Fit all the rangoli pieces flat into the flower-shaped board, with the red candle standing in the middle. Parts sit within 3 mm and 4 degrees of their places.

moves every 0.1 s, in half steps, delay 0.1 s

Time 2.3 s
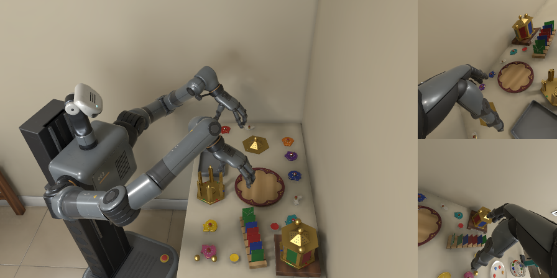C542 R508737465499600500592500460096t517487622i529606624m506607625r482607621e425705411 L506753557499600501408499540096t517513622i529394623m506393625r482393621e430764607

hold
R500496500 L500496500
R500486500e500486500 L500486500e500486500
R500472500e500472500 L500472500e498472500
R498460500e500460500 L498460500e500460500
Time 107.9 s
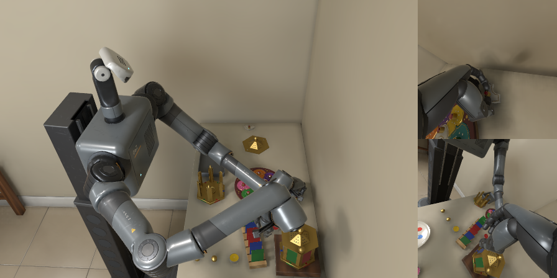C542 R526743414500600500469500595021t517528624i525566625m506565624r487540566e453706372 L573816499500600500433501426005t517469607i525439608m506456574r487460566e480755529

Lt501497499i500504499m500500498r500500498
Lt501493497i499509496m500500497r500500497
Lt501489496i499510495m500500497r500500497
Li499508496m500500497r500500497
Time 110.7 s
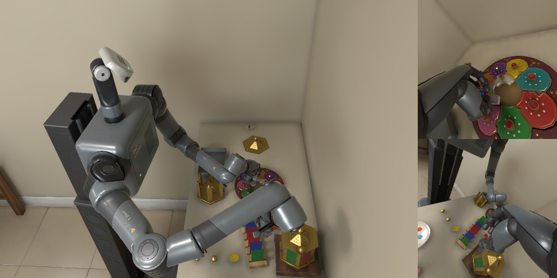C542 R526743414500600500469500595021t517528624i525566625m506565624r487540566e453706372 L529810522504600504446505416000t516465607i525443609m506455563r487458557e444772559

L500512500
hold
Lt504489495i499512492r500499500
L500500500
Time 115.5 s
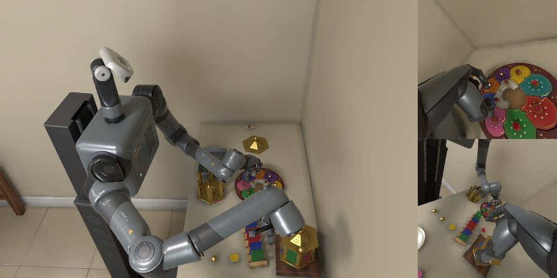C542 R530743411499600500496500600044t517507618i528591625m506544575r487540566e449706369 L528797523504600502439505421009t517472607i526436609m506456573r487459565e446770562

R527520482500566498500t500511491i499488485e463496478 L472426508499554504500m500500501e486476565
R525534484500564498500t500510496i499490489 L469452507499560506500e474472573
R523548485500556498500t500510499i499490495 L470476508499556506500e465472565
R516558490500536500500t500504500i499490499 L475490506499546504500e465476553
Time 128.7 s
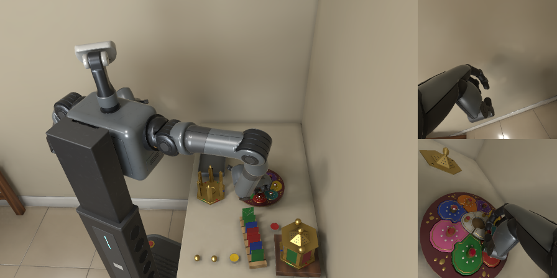C542 R536814509503600503585496552000t517535607i525557609m506545564r486542556e522691450 L394783614500600500507500400010t517472607i526436609m506456575r487459566e319762548

R500504500
R500506500
R500506500
R500504500
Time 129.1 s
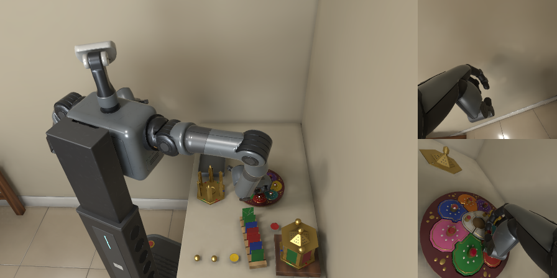C542 R536815509503600503585496552000t517535607i525557609m506545564r486542556e522692450 L394783614500600500507500400010t517472607i526436609m506456575r487459566e319762548

R500504498
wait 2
R498500500
Rt503510496i499489492
hold
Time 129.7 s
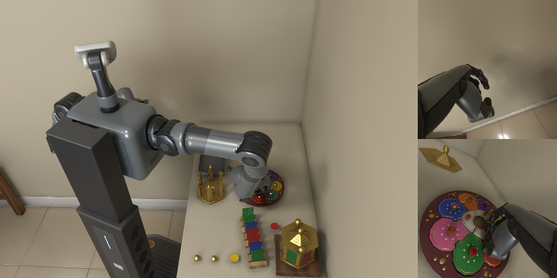C542 R536815509503600503585496552000t517535607i525557609m506545564r486542556e522692450 L394783614500600500507500400010t517472607i526436609m506456575r487459566e319762548

hold
hold
R498500500
R498502498
R500504498t502507497i499491494
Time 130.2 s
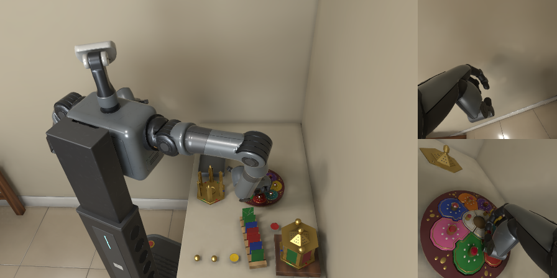C542 R535815509503600503585496552000t517535607i525557609m506545564r486542556e522693449 L394783614500600500507500400010t517472607i526436609m506456575r487459566e319762548

Rt501502499i500497498
Rt500499500i500501500
Rt500499500i500502500
Rt500498500i500502500
hold
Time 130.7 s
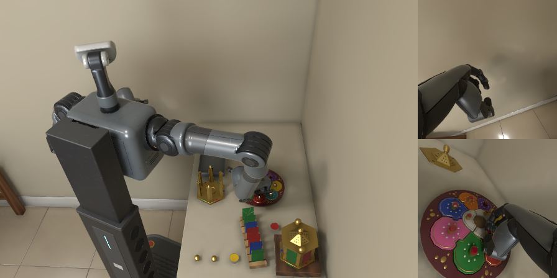C542 R536816509503600503585496552003t517533606i525559609m506545564r486542556e522693449 L394783614500600500507500400010t517472607i526436609m506456575r487459566e319762548

R500500500i500501500
R500496500
R500492500t500497501i500502500
R500486502t500496500i500505500m500499505r500499504
R498476500t500496500m500498507r500499505
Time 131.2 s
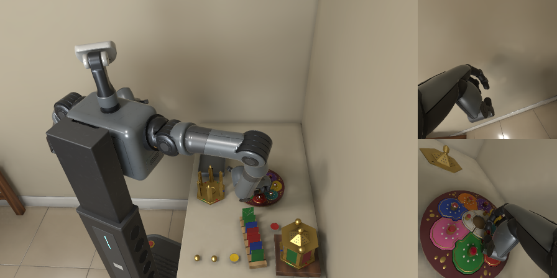C542 R535814509503600503585496552008t517530607i525563609m506544566r487542558e522691450 L394783614500600500507500400010t517472607i526436609m506456575r487459566e319762548

R500462500m500499508r500499505
R500454500t500499501m500500506r500499506
R500468500r500499505
R500488500m500500502
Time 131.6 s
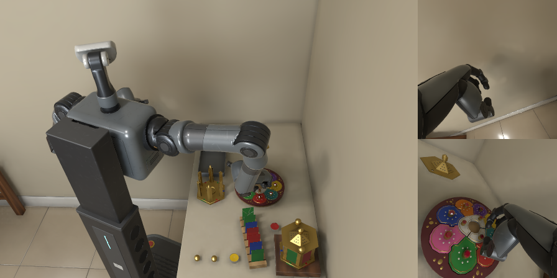C542 R535806509503600503585496552010t517528608i526565609m506544574r487540565e520682451 L394783614500600500507500400010t517472607i526436609m506456575r487459566e319762548

Rr500500502
Rm500500501
hold
hold
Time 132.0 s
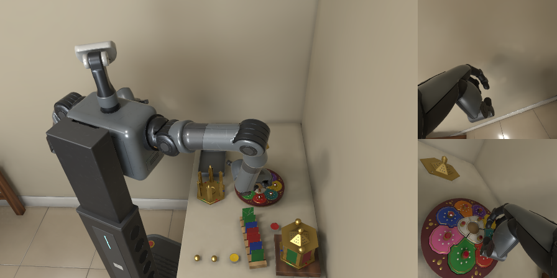C542 R536806509503600503585496552010t517528608i526565609m506544575r487540567e520682451 L394783614500600500507500400010t517472607i526436609m506456575r487459566e319762548

hold
hold
hold
Re499502492
hold
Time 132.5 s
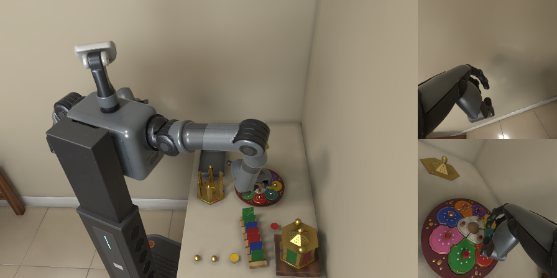C542 R536806509503600503585496552010t517528608i526565609m506544575r487540567e520682451 L394783614500600500507500400010t517472607i526436609m506456575r487459566e319762548

hold
hold
hold
hold
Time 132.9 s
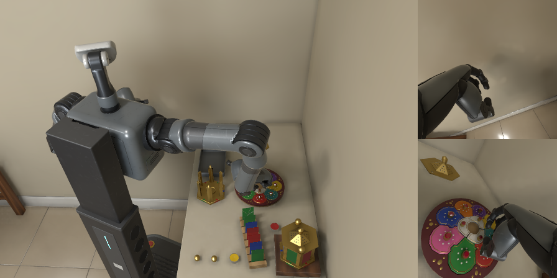C542 R535806509503600503585496552010t517528608i526565609m506544575r487540567e520683450 L394783614500600500507500400010t517472607i526436609m506456575r487459566e319762548

Re499502494
hold
hold
hold
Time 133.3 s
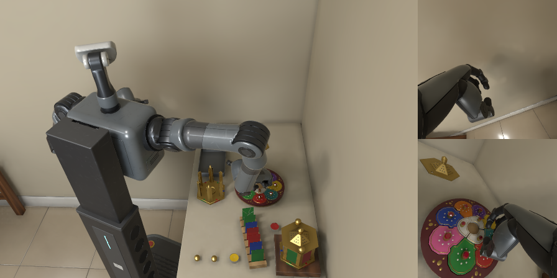C542 R535806509503600503585496552010t517528608i526565609m506544575r487540567e520683450 L394783614500600500507500400010t517472607i526436609m506456575r487459566e319763548

Re499502494
hold
R500498502
hold
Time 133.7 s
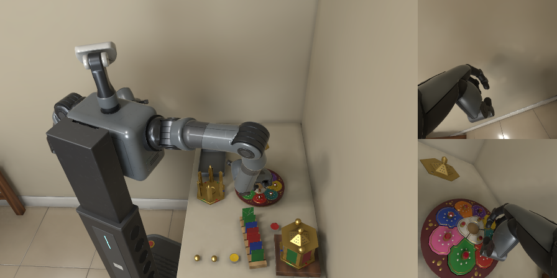C542 R535806509503600503585496552010t517528608i526565609m506544575r487540567e519683449 L394783614500600500507500400010t517472607i526436609m506456575r487459566e319763548

hold
R500474502500500502500t500499500i500501500
R501446506498498502500t500493500i501507500
R501422518498494502500t500489501i501512500
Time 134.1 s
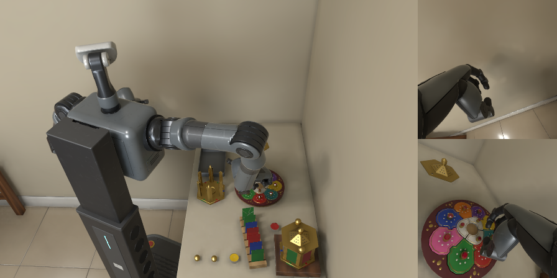C542 R536799510502600502585497553016t517524608i526569609m506544575r487540567e516679446 L394783614500600500507500400010t517472607i526436609m506456575r487459566e319763548

R502412537498490502500t500490501
R506418564498486502500t500494500
R511436587498480502500
R513458597498476502500
